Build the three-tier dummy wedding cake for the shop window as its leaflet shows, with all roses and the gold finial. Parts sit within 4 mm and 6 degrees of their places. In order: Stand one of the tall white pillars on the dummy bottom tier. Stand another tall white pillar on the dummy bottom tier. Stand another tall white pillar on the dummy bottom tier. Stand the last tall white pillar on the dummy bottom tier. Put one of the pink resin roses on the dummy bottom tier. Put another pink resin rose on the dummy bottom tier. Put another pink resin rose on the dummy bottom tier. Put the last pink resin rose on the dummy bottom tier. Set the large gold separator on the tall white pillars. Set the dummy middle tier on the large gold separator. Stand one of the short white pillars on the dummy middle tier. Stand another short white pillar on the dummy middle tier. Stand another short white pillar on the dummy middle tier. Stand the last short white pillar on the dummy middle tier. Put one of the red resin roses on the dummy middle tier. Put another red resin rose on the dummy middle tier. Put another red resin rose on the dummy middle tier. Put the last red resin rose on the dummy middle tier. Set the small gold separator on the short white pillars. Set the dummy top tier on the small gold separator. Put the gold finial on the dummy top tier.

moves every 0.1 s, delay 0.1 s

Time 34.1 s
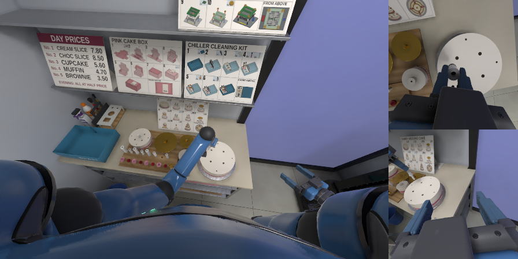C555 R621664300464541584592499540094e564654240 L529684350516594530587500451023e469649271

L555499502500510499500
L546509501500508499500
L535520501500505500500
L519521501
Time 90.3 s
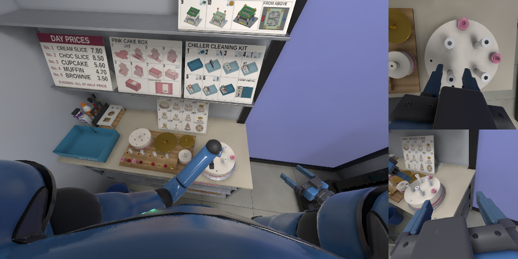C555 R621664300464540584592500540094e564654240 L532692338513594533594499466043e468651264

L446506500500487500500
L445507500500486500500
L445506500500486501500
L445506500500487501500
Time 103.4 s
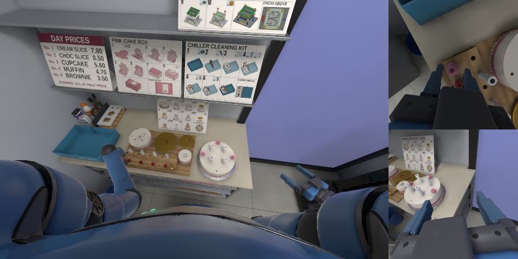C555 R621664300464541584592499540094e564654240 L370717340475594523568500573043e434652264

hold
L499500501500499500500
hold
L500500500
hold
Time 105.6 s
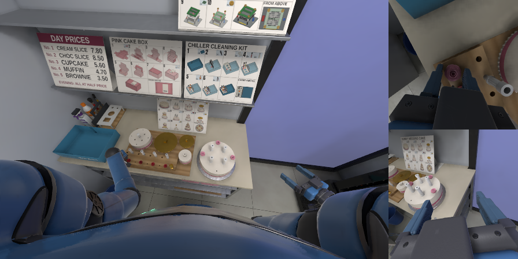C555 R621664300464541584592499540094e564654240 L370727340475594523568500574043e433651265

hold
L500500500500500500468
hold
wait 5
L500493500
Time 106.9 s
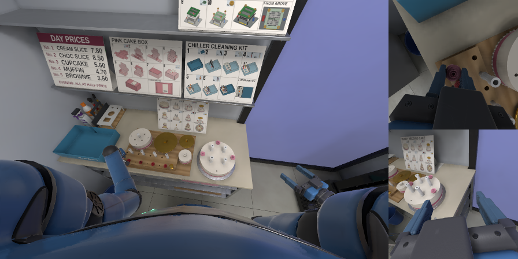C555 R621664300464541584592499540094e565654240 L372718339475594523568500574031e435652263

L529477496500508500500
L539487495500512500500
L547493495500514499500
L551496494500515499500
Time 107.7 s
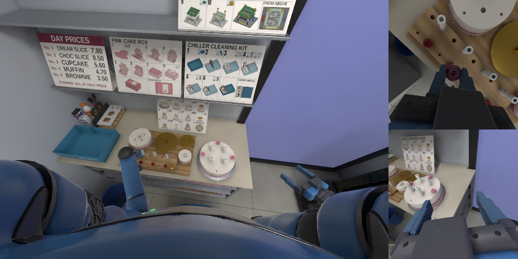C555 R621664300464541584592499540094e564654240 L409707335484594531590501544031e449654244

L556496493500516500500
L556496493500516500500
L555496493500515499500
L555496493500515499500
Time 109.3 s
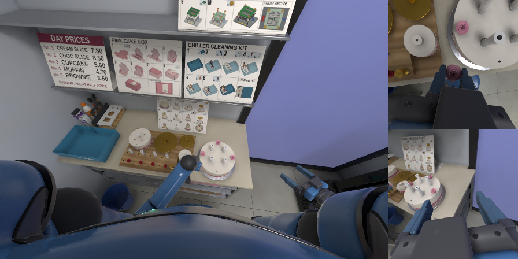C555 R621664300464541584592499540094e564654240 L506699321515594531589501455031e445654241

L555496492500516499500
L549497492500517499500
L542499493499516500500
L535509495500510500500
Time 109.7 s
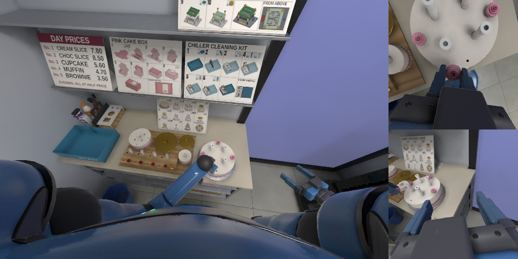C555 R621664300464541584592500540094e564654240 L528698317522594527576501435031e453654250

L528519496500504499500
L517521497500502499500
L506516499
L501508500
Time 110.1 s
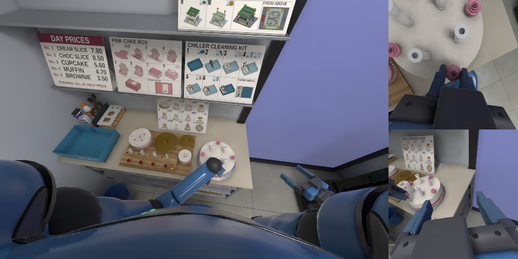C555 R621664300464541584592500540094e564654240 L538705316524594525571501430031e460653254

hold
hold
L500500500
L500501500
L500503500
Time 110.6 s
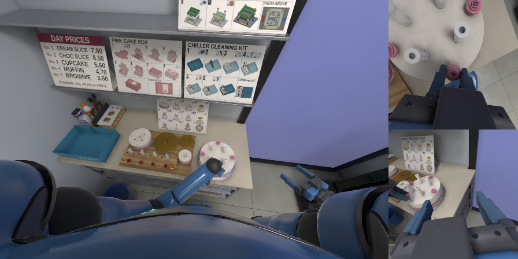C555 R621664300464541584592499540094e564654240 L539706316524594525571500430031e460653254

L500506500
L500510500
L500512500
L499512500
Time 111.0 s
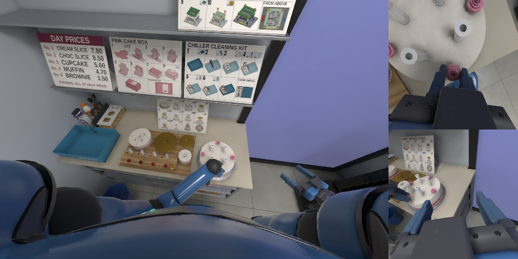C555 R621664300464541584592499540094e564654240 L539709316524594525571500430031e460653254

L500510500500500500512
L500506500
hold
hold
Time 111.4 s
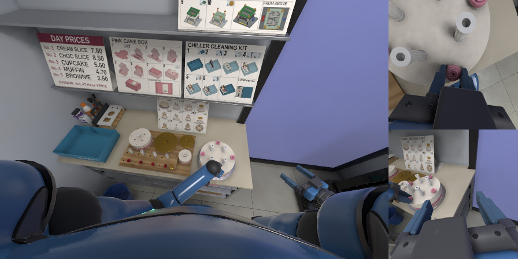C555 R621664300464541584592499540094e564654240 L539713316524594525571500430031e460653254

hold
hold
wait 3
L500500499
hold
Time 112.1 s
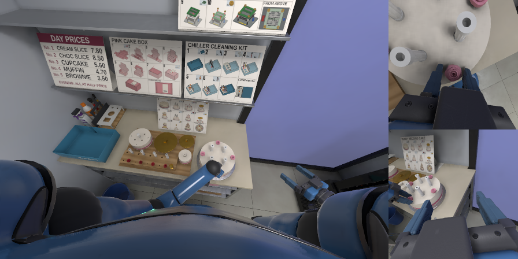C555 R621664300464541584592499540094e564654240 L538714316524594525571500430043e460653254

hold
hold
L500493500
L499484500
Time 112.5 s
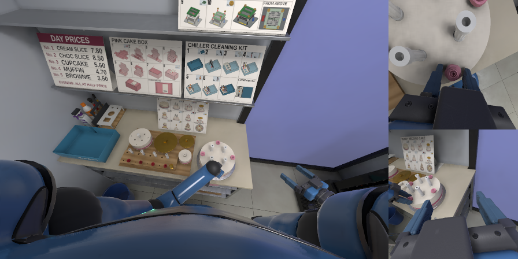C555 R621664300464541584592499540094e564654240 L538713316524594525571500430043e460653254

L498470501
L494462504500499500493
L482467512499496500500
L469479521498493501500
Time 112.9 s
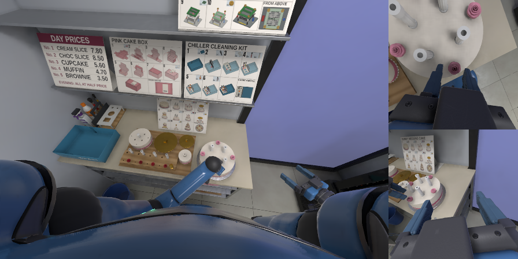C555 R621664300464540584592499540094e564654240 L536700317524594525572500430043e459654254

L460493528497492502500
L455504531497492502500
L453508531498491502500
L453508531498491502500
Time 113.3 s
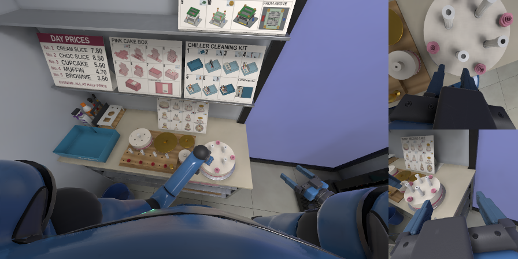C555 R621664300464541584592500540094e564654240 L518698329519595523580499439036e457654255

L454507530497491502500
L454507531498491502500
L454508531498491502500
L454508532498491502500
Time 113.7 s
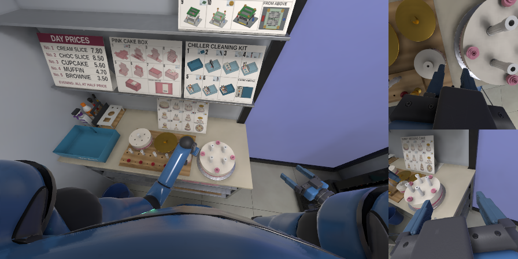C555 R621664300464540584592499540094e564654240 L498701343514597522587498451036e455653258

L453507532498491502500
L454507531498491502500
L454507531497491502500
L454507531498491502500
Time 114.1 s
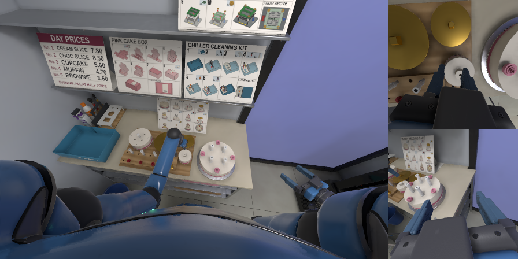C555 R621664300464541584592499540094e564654240 L478705356510598519593498463036e454652266

L454507531498491502500
L454507531497490502500
L455507530497490502500
L457510528498490502500
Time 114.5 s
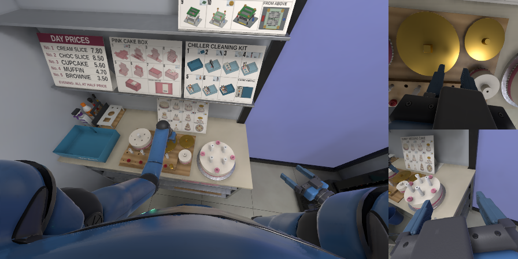C555 R621664300464541584592499540094e564654240 L457708370505599516597499477036e451648279

L465518523499493502500
L475525517499496501500
L486524509
L496517503
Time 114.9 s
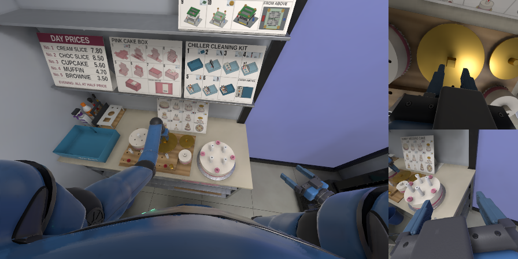C555 R621664300464541584592499540094e565654240 L444717379502599513599500486036e447642292

L500508500
L501501500
hold
hold
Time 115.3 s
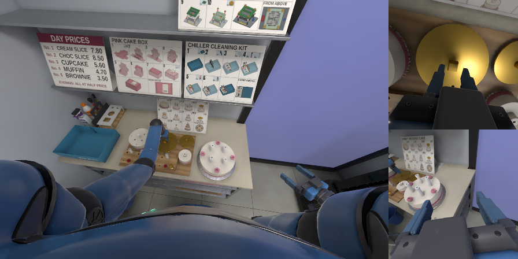C555 R621664300464541584592499540094e564654240 L443720379502599514599500486036e446640294

L500504500
L500509500
L500514501
L500518500
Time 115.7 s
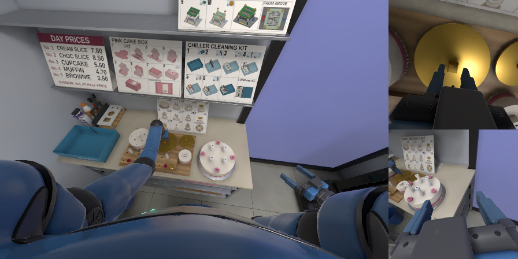C555 R621664300464541584592499540094e564654240 L443723379502599514599500486036e446640295

L500516500
L500510500
hold
L500501500
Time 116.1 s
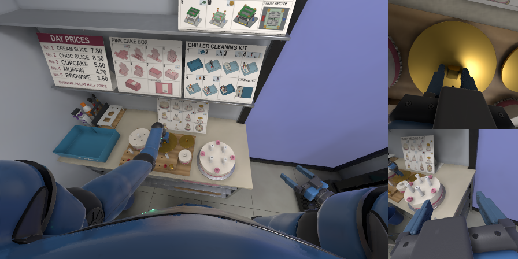C555 R621664300464541584592499540094e564654240 L443729379502599513599500486036e446638298

L500500500500500500464
hold
hold
L500500500
hold
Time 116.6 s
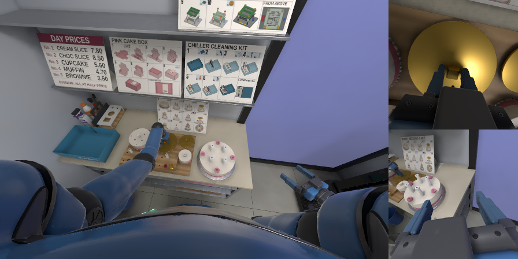C555 R621664300464541584592499540094e564654240 L443729379502599514599500486036e446637299

hold
hold
hold
L500493500
L500485500
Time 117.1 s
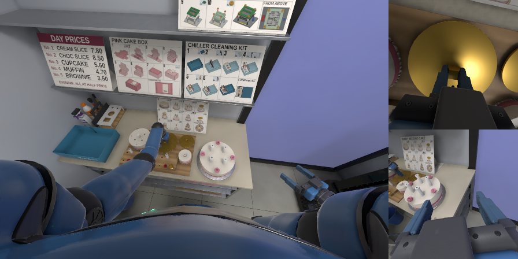C555 R621664300464541584592499540094e564654240 L443729379502599514599500486024e446637299

L500472500
L502460498
L510454496
L520455492
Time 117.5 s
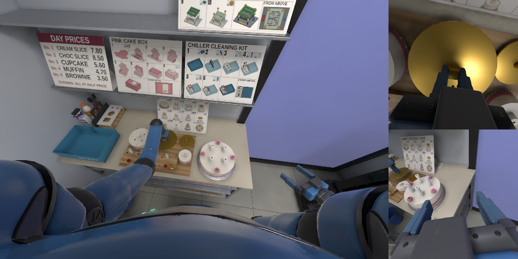C555 R621664300464541584592499540094e565654240 L444718379502599514599500486023e446641293

L533466487
L543478483
L549485482
L550487481
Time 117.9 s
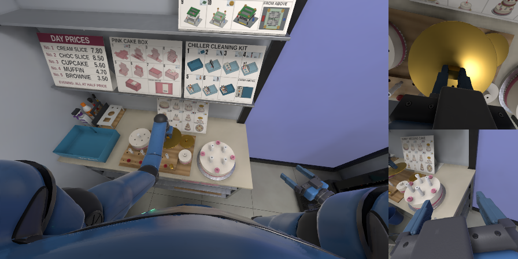C555 R621664300464541584592499540094e565654240 L457703374502599514599500486023e451645286

L550488480
L549488481
L549488481
L550488481
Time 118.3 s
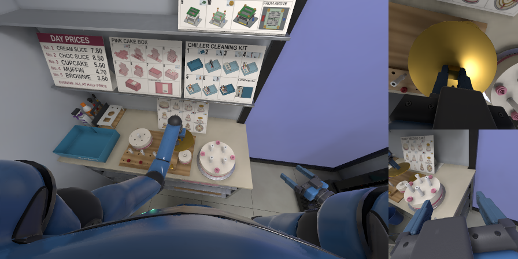C555 R621664300464541584592500540094e564654240 L476698367502599514599500486023e457647281

L550488481
L550487481
L549487481
L549488481
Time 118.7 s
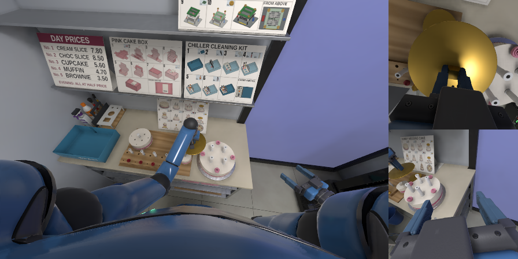C555 R621664300464541584592499540094e564654240 L500692357502599514599500486023e465647278

L549488481
L549487481
L549488481
L548490482
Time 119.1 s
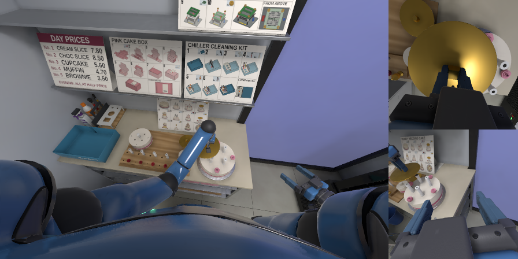C555 R621664300464541584592499540094e564654240 L522687349502599514599500486023e474645279

L541502484
L532514487
L518518493
L505515498
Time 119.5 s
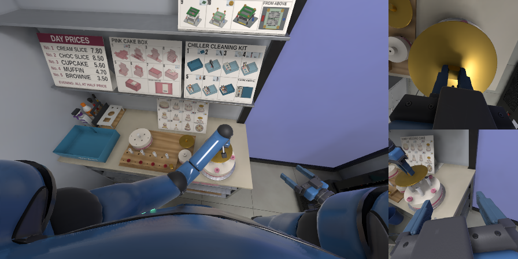C555 R621664300464541584592500540094e564654240 L540688342501599513599501486023e482641279

L500508500500499499500
hold
L499499500500500500500
hold
